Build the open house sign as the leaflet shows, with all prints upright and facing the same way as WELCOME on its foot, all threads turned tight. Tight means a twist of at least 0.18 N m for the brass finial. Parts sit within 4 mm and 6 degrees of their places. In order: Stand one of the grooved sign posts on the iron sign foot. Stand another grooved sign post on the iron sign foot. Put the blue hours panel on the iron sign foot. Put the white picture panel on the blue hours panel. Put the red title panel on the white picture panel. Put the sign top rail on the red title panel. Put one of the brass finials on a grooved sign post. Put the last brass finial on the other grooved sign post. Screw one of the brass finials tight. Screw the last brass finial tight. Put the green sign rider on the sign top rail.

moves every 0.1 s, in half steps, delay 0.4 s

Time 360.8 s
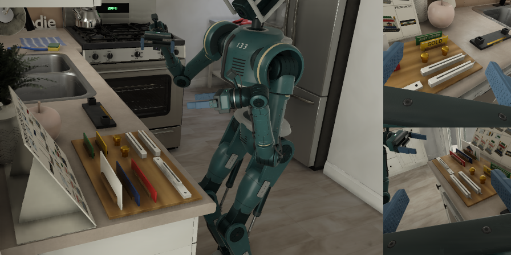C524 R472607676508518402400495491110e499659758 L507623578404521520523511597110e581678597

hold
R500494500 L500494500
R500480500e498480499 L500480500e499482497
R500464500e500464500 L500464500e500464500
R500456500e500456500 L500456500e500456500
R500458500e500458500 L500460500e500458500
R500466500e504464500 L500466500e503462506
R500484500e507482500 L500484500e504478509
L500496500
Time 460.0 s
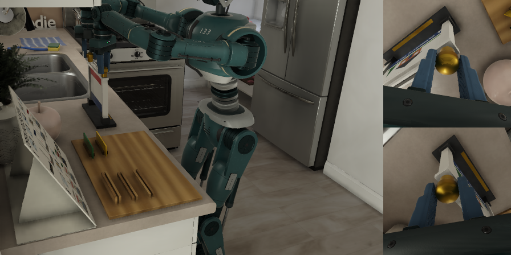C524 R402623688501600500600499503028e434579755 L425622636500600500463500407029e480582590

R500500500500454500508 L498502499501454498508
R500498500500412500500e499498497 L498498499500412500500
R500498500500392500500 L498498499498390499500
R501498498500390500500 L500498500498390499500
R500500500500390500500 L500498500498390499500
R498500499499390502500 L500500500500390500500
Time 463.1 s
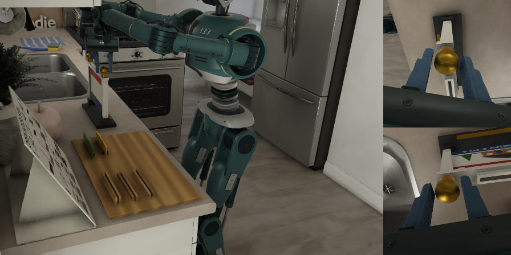C524 R402623688501600500558499419032e433584754 L425622636500600501402500479034e481577589

R500500500500612500500 L500502500502612501500
R500500500501612498500 L500502500502612501500
R500500500501612498500 L500502500502612501500
R500500500501612498500 L500502500502612501500
R500502500501610498500e502492501 L500502500502610501500
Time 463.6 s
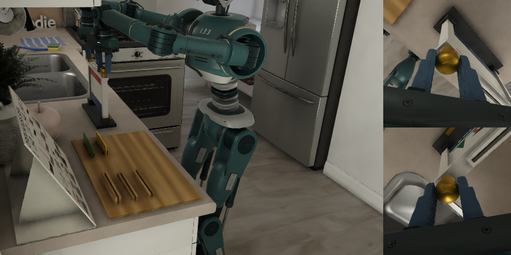C524 R402623687501600500489500401028e433583754 L425622636500600501413500550029e481578589

R499502502501612498500 L500502500503612499500
R501502503501612498500 L500502500503612499500
R502502501501610498500 L499502502503610499500
R500502500501612498500 L499502502503612499500
R500502500501612498500e499494497 L499502502503612499500
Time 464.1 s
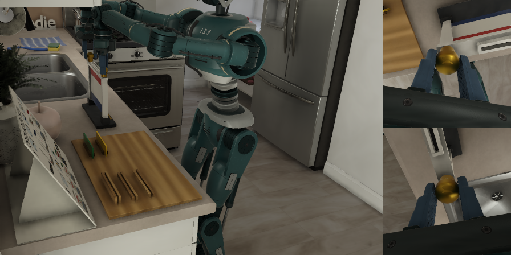C524 R402623687501600499405501469028e433582754 L425622636500600500510500600029e481580589

R500502500501612498500 L500502500503612499500
R500502500501612498500 L500502500503612499500
R500502500501612498500 L500502500503612499500
R500502500500610500500e502492501 L500502500500610500500
R500502500500610500500 L500502500500610500500
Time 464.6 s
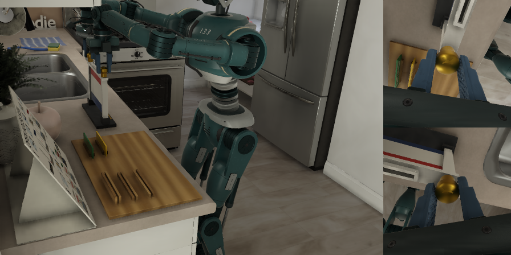C524 R402623687501600500426501567029e433582755 L424622636500600500591500541029e480581589

R500502500500612500500 L500502500500612500500
R499502502501610498500 L499502502500612500500
R499502502501612498500e502494501 L499502502500612500500
R500502500501610498500 L500502500502610501500
R500502500501612498500 L500502500503612499500
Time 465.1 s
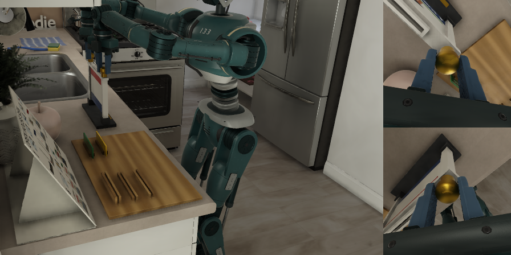C524 R402623687501600500521500598028e433580755 L425622636500600501581500442029e480582589

R500502500501596498510 L500502500503596499510
R500500500501518498508 L499502502500518500508
R500498500500436500500e499496497 L499498502500436500500
R500498500500396500500 L500496500500396500500
R500498500500388500500 L499498497498388499500
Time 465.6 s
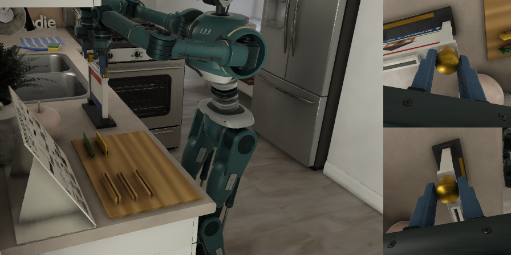C524 R402623687501600500595499531028e434579755 L425622636501600500490501401029e480582590

R500500500500390500500 L498500499498388499500
R500500500499390502500 L500500500498388499500
R500500500499388502500 L500500500498390499500
R500500500500390500500e500500500 L501500498500390500500
R500500500500390500500 L500500500500390500500e498508499
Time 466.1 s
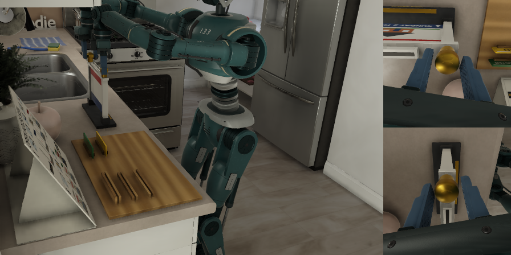C524 R402623688502600500578499563036e433579754 L425622636500600501526501403037e480582589

R501500498500388500500 L501500498498388499500
R500500500500390500500 L502502501498390499500
R500502500498390499500 L500500500498390499500
R500500500498390499500 L500500500498390499500
R500500500499388502500 L500500500498390499500
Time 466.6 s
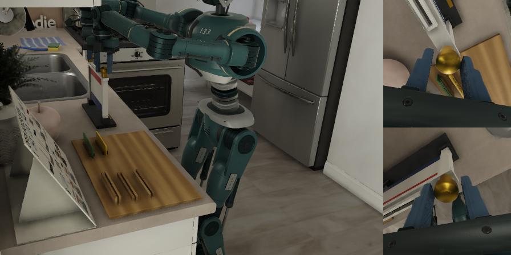C524 R402623688501600500475500597036e433580755 L424622636500600501599500484037e480582589

R500500500499390502500e499498497 L502500501500390500500
R500500500500390500500 L500500500500388500500
R500498500500390500500 L501500498498390499500
R500500500500390500500 L500500500498390499500
R500502500500390500500 L501500503498390499500
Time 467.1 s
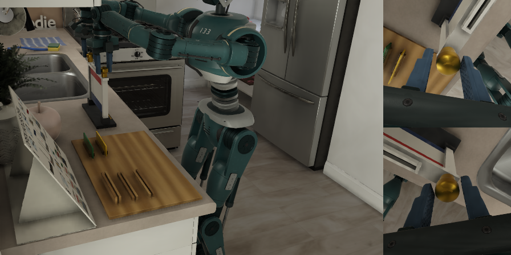C524 R402623687501600500404501526036e433582754 L425622636501600500563499577037e480581589

R500500500500388500500 L502500501498388499500
R500500500500388500500e502496504 L500500500498388499500
R502500501500390500500 L500500500498390499500
R500500500498390499500 L499500502498390499500
R500500500498388499500 L499500502498388499500
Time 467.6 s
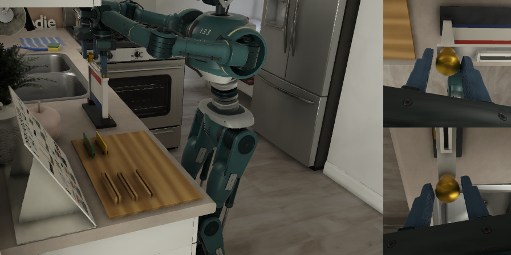C524 R402623687501600500428501431036e433583754 L425622636501600501465499594037e481581589

R499500502500388500500 L500500500498388499500
R500500500499398502500 L500500500498398499500
R500500500499436502500 L500500500500436500500
hold
hold
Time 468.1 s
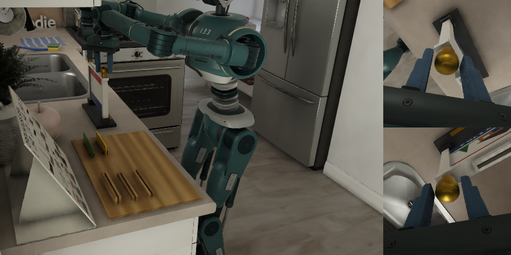C524 R402623687502600500524499403036e433584754 L425622636501600501401501516037e481579589

hold
R500500500501546498483 L500500500500546500482
R500500500501592498500e502490501 L500500500500592500500
R501500498500610500500 L500500500502610501500
R500500500500612500500 L501500498502612501500
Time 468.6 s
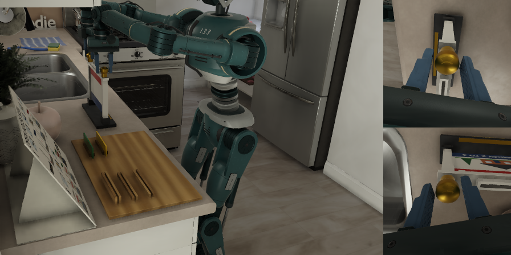C524 R402623688501600500568499426036e433585754 L425622636501600501405501467037e481578589

R500502500500612500500 L501502498502612501500
R500502500500612500500 L500502500502612501500
R500502500501610498500 L500502500502610501500
R500502500501610498500e502490501 L498502499502610501500
R500502500501612498500 L498502499502612501500
